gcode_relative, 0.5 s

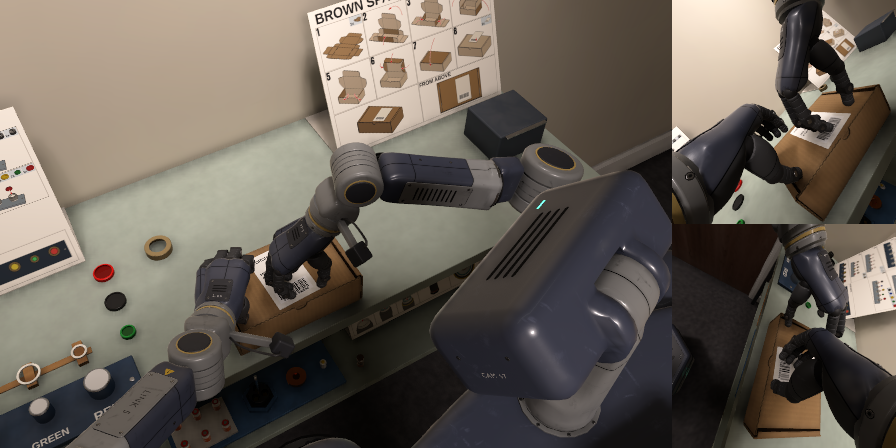R 464 37 897, 0 -15 -99, 28 95 -14, 35, tips 15 23 125, 21 73 125, 4 74 126, -13 71 122, -27 73 110. L 504 125 900, 41 -27 -87, -73 47 -49, 60, tips 16 -5 125, 21 -80 126, 4 -79 125, -13 -80 122, -28 -82 109. Base. Camera -99 283 1758, 57 -31 -76, -50 -87 -2

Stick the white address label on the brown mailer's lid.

T1 G91 G1 X10.6 Y-73.0 Z45.9 A4.6 B-1.9 C-7.4 S96.0
T1 M100 (thumb) -0.1 -26.0 -1.6
T1 M100 (index) -0.2 24.5 -0.6
T1 M100 (middle) -0.1 23.6 -0.8
T1 M100 (ring) -0.1 26.2 0.2
T1 M100 (little) -0.1 23.3 -7.0
T2 G91 G1 X0.7 Y44.2 Z39.6 A-6.8 B0.6 C3.4 S96.0
T2 M100 (thumb) -0.7 -0.1 0.6
T2 M100 (index) 0.1 -17.1 -2.0
T2 M100 (middle) -0.1 -20.8 -1.0
T2 M100 (ring) -0.7 -20.3 -0.2
T2 M100 (little) -0.2 -15.9 -7.0
